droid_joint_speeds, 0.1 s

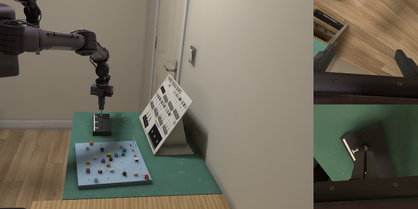R joints 85 0 -115 53 -66 11 -79, 563 -16 82, 0 0 -100, 71 -70 0, 2. L joints 3 121 0 127 -72 26 131, 350 374 320, 0 0 -100, 0 100 0, 110. Torso joints 809. Base. Camera -267 -1477 764, 59 72 -36, 79 -61 8

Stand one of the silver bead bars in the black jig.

[-0.04, -0.03, -0.02, -0.05, 0.03, 0.00, -0.01, 1.00, 0.00, 0.00, 0.00, 0.00, 0.00, 0.00, 0.00, 0.00, 0.000, 0.000, 0.000, 0.00]
